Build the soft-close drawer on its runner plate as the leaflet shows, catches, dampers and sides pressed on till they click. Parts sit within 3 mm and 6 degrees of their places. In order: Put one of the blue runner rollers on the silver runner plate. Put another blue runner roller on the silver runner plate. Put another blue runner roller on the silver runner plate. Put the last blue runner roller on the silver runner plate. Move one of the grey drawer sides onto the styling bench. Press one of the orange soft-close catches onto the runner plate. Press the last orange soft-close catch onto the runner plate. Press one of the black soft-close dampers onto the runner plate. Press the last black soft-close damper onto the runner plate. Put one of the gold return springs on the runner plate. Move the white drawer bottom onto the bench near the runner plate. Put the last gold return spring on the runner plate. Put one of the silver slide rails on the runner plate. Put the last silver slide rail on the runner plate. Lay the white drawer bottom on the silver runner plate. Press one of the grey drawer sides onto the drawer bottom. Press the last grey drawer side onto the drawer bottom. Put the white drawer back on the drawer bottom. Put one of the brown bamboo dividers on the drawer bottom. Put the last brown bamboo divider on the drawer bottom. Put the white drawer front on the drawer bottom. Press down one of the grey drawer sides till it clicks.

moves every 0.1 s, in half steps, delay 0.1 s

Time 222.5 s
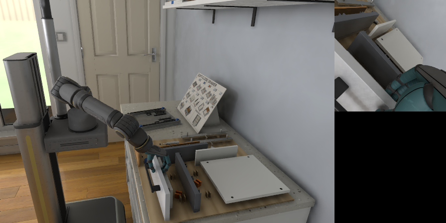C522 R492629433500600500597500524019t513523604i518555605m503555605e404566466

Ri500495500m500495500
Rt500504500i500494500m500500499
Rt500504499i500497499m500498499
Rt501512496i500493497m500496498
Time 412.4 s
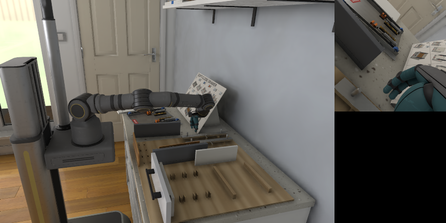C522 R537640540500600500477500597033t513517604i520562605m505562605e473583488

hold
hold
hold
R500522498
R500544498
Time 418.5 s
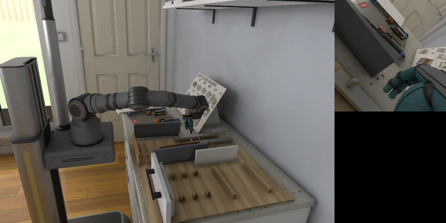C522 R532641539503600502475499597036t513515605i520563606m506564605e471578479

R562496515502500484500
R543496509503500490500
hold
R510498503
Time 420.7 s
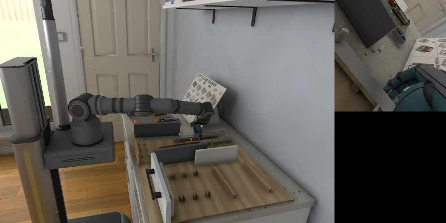C522 R543650542514599503474501597029t513519605i520560606m506561605e474589490

Rt500505500i500494500m500495500
Ri500499500m500494500
Rt500504499i499496499m499498499
Rt501514496i498492497m499494497
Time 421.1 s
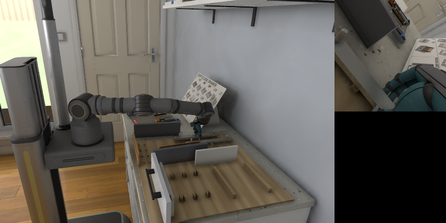C522 R543650542514599503474501597020t513523605i520556606m505556605e474589490

Rt502523492i498487496m499490495
Rt503525490i498486495m500488495
R500490500t503525490i498486495m500488495
R500474500
R500450500
R500426500
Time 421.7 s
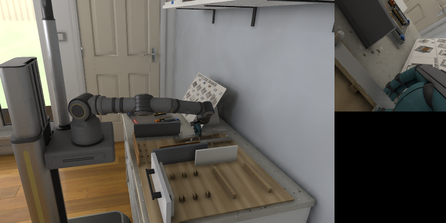C522 R543648542514599503474501597018t513524604i520555605m506555605e474588490

R500410498
R498406498
R498420498
hold
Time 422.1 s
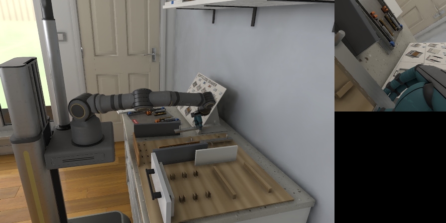C522 R543636542514599503474501597018t513524604i520555605m506555605e473582489

R500474500
hold
R500494500
hold
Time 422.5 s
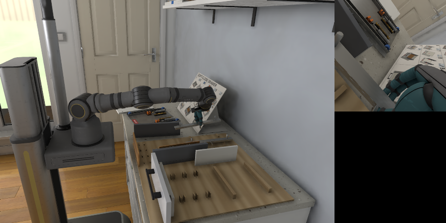C522 R543631542514599503474501597018t513524604i520555605m506555605e473580490

hold
R498468498
R496436498
R492400501
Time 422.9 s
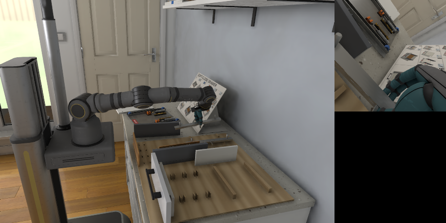C522 R543630542514599503474501597018t513524604i520555605m506555605e473580490

R483382508
R466392534
R447414562500498502500e481446496
R429448588500496504500
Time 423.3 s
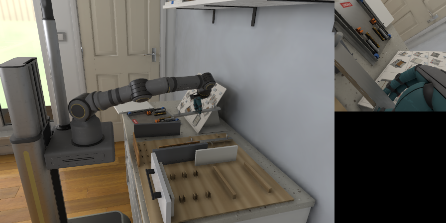C522 R540613544514599503474501597018t513524604i520555605m506555605e471573490

R419472604
R414488608500494502500
R408494609500494502500
R406496609500492504500
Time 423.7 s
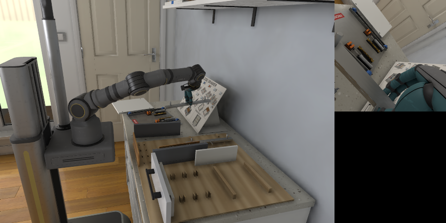C522 R529609560513599503472501596018t513524604i519555605m506555605e468565490

R406496609498492504500
R406498609498492504500
R408498609498494504500
R408498609500494504500
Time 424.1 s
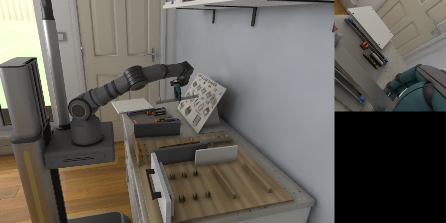C522 R514609577511599503468501595018t513524604i519555605m506555605e466561495

R408498609500492504500
R408496609500492502500
R408496609500492502500
R408496609498492504500
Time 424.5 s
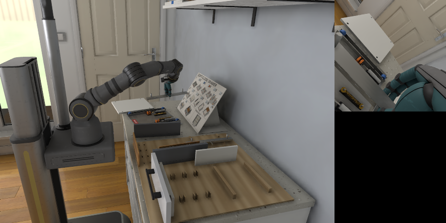C522 R500609594509600503465501594018t513524604i519555605m506555605e464559503

R408496609500492504500
R408498609500494504500e479520581
R408498609500494502500e473524584
R406498609500494502500
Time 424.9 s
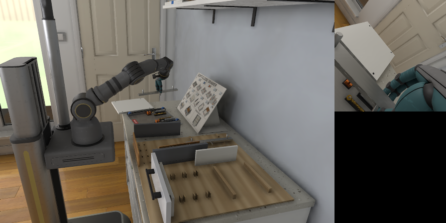C522 R486609611507600502461501592018t513524604i519555605m506555605e461560515

R407502607500494502500
R416524598t502524491i499486496
R429552582500496502500
R450586556
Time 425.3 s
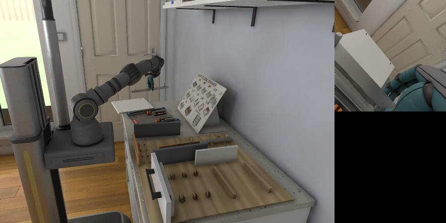C522 R472611628506600502458501591018t513524604i520555605m506555605e456565529

R473612529
R489624511
R498626502
R500610498
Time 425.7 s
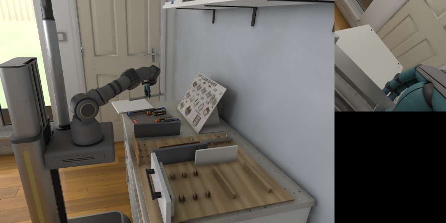C522 R467628633505600502457501590018t512524604i521555606m506555605e454572536

R500590498
R500558496
hold
hold
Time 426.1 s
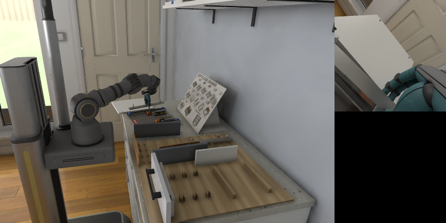C522 R467641633505600502457500590018t512524604i521554606m506555605e456578536

hold
Rt503525490
hold
R500498500
R502502500498506502500
R502508502498510504500
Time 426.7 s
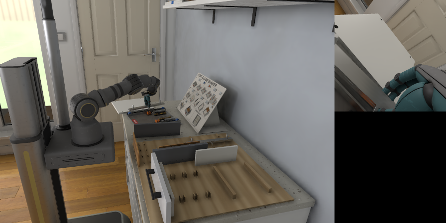C522 R467642633505600502457500590018t512524604i521554606m506555605e456579536

hold
hold
hold
R500498498
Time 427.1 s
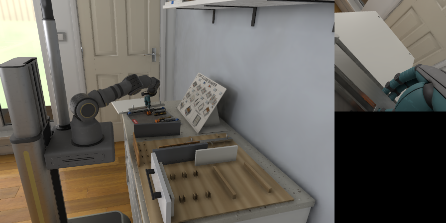C522 R467644634504600501461500592018t512524604i521554606m506555605e456580537

Rt504525490m498488496
hold
R500498500498500500500
R500498500494500499500
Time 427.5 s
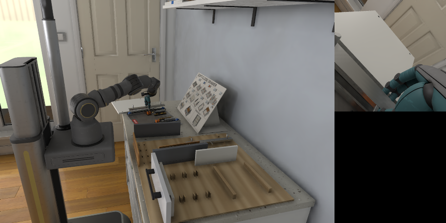C522 R467644634504600501461500592018t512524604i521555606m505555605e456580537

R498500502489500495500
R498500502485500494500
R498500502483500492500
R498500504483502492500
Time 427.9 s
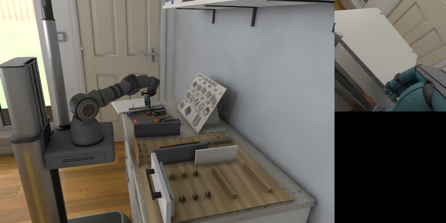C522 R467644634506600496461506592018t512524604i521555606m505555605e454580539

R498500504483502492500
R498502504483502492500
R496502502483500492500
R496504500
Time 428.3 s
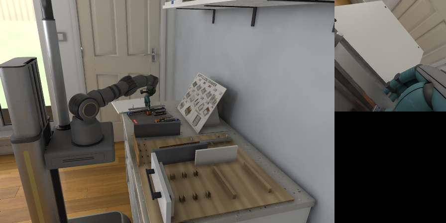C522 R467645634510599486463516591018t513524604i521555606m505555605e449583544

R498504500492500497500
R500506498
R502510498
R500510498
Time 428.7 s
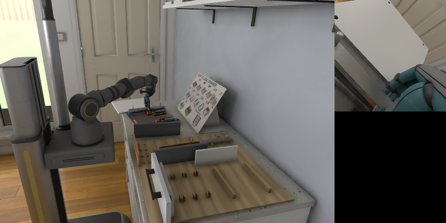C522 R467646635512598482463521590018t513524604i521555606m505555605e444588548

R500510498
R501506494
R503506490502500500500
R505506489509500505500
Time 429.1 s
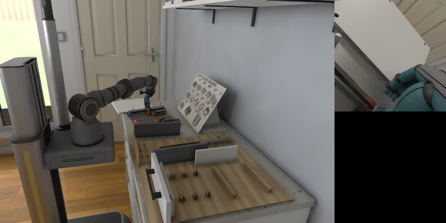C522 R467647634512598482463521590018t513524604i521555606m505555605e444588549

R505506489515500508500
R503506492517500510500
R501506492515500508500
R499506494511500505500
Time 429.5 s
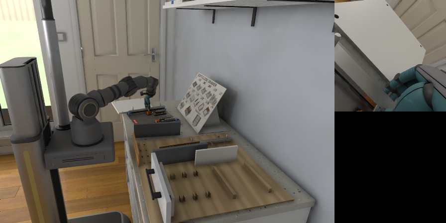C522 R467648634509599489462514592018t512524604i521555606m505555605e449584544

R502506496506500503500
R504506498504500504500
R504506498504500504500
R504508498509500505500
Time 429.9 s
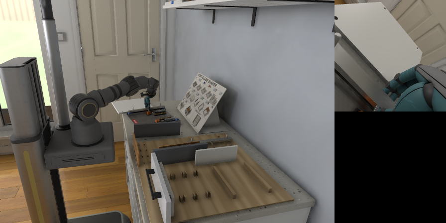C522 R467648634507600493462509592018t512524604i521555606m505555605e452583542

R502508496511500507500
R501508494513500507500
R502508496511500505500
R502508496
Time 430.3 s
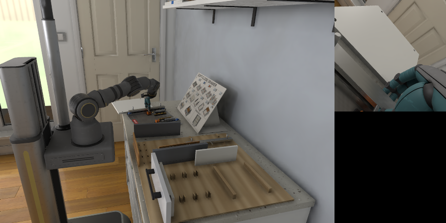C522 R467648634504600499462503593018t512524604i521555606m505555605e454582539

hold
hold
hold
R500498498
R500486498i497486495
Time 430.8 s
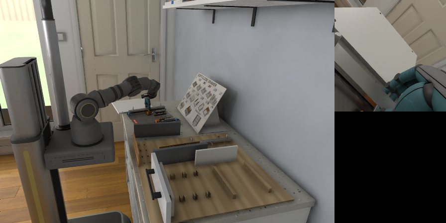C522 R467648634503600501462500593018t512524604i521555606m505555605e456582538

R500474498
R500466498
R500468498
hold
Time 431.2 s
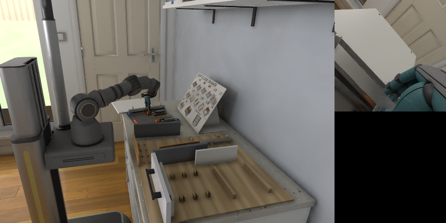C522 R467645634503600500462501593018t513524604i520555606m505555605e456580537

hold
hold
hold
R500500498502494502500
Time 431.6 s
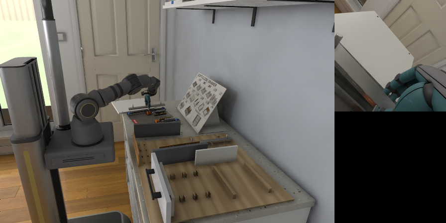C522 R467643634503600500462501593018t513524604i520555606m505555605e455579537

R502504498502488502500
R502504498502488502500
hold
hold
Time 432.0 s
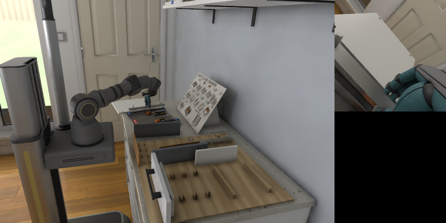C522 R467644634503600501458500591018t513524604i520555606m505555605e456581537

hold
hold
hold
R498498500494500497500
R498500502485498494500
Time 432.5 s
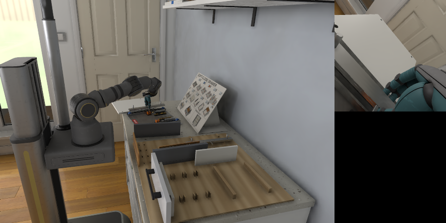C522 R467644634502600502457499590018t513524604i520555606m505555605e456582538

R496502504481498490500
R497502506477498491500t502525490
R497502506477500489500
R496504504477500491500
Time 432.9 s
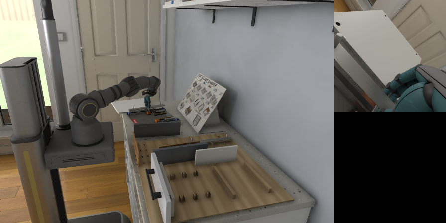C522 R467645634506600493456509589018t513524604i520555606m505555605e451584543

R496504500483500492500
R496504498
R498506496e485514510
R500510496e500502498
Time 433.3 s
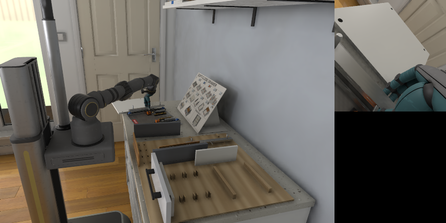C522 R467646635510598483457519588018t512524604i520555606m505555605e441592551

R500512496e500504498
R502510498e500506500
R502508496e511494493
R503504492502500500500
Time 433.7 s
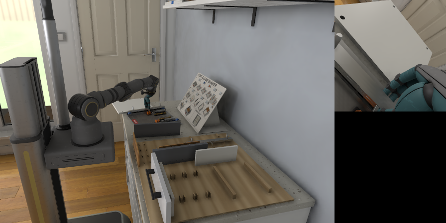C522 R467648634511598483457520588018t512524604i520555606m505555605e440593551

R505500489508500503500
R505500491517500508500
R501500492519500510500
R499498494517500508500
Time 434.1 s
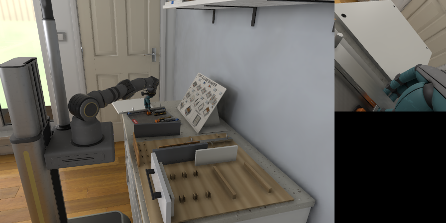C522 R467649634510598486457517588018t512524604i520555606m505555605e447588547

hold
R500498498506500503500
R502498500504500504500
R504498500504500504500
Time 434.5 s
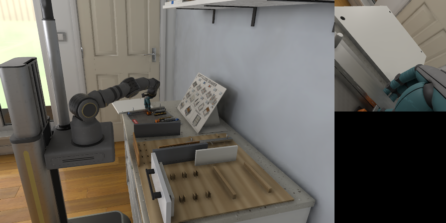C522 R467649633507600493456509589018t512524604i520555606m504555605e452585542

R504500498509500505500
R502500496513500507500t502524490
R502500496513500507500
R500500496511500505500
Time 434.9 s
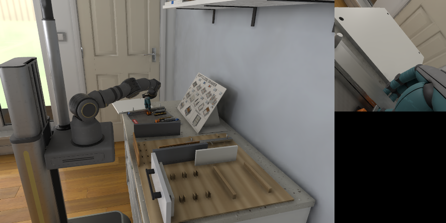C522 R467649634504600497456505590018t512524604i520555606m505555605e453585541

hold
hold
hold
hold
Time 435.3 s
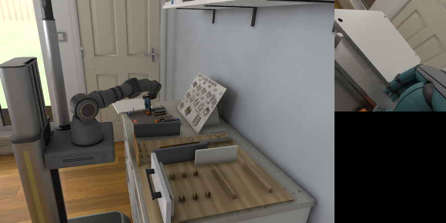C522 R467649634502600502456500590018t512524604i520555606m504555605e456584538

R500496498t501519494i499489497m500492497
R500494498t500506499i500496499m500497499
Rt500499500i500501500m500501500
R502492498t500499500i500501500
R502482498t500499500i499502500m500502500
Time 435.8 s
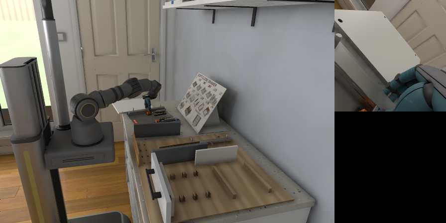C522 R467649634502600502456500590020t512523604i520555606m505555606e456584538

R502470498t500498500i500502500m500502500
R500454498t500495500i500505500m500505500
R500446498t501496500m500504500
R500454498i500503499
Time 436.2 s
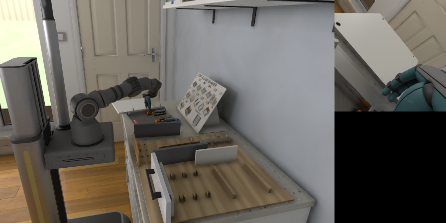C522 R467645634502600502456500590026t512520604i520558606m505558606e456582538

Ri500500499m501500499
hold
hold
hold
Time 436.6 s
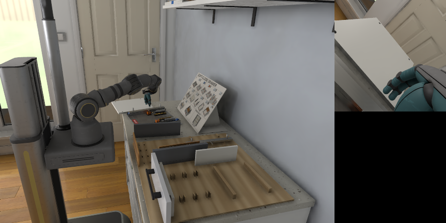C522 R467640633502600502456500590030t513518604i520561605m505561605e455579537

hold
R500498498 B500495500
B500483500
B500468501
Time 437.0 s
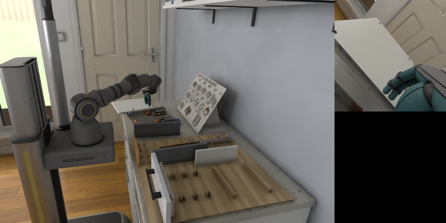C522 R467640633502600501456500590030t513518604i520561605m506560605e455579537

B500458501
B500457501
B500465501
B500481501
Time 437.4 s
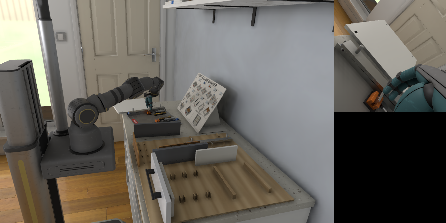C522 R471639616502600502456499590030t513518604i520561605m506560605e459579522

hold
hold
hold
hold
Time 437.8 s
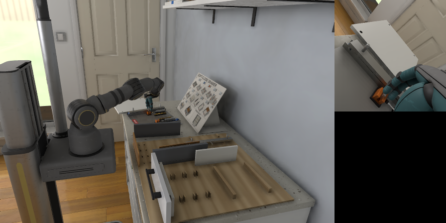C522 R471640614502600501456500590030t513518604i520561605m506560605e460579518

hold
hold
R513478487t500497500i500503500m500503500
R527458471502502498500
R556450441502502496500
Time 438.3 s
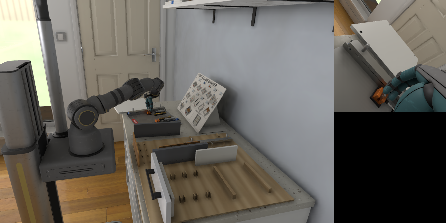C522 R472639614502600501456500590031t513517604i520561605m506561605e460579517

R583458414501504494500
R603474394503506492500
R616486382503508490500
R619494376505508489500
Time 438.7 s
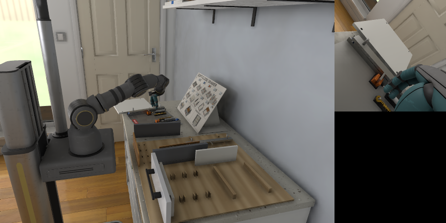C522 R482633603505600503457500590036t512515604i520563605m506563605e466572508

R621496374505508487500
R621498374505510487500
R620498372504510485500
R620500372504510485500
